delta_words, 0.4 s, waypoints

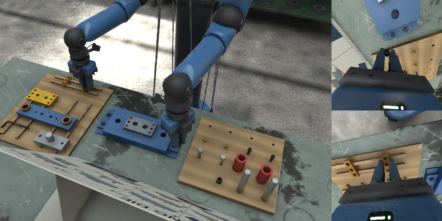R -306 828 850, 0 100 0, 94 0 -35, 17. L 47 768 540, 5 100 -8, 80 1 60, 17. Base. Camera 842, 1 75 66, 100 -1 0

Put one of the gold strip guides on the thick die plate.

R right 0 tipaway 0 close 17 L left 82 down 4 away 69 ccw 24 close 17 B500500500
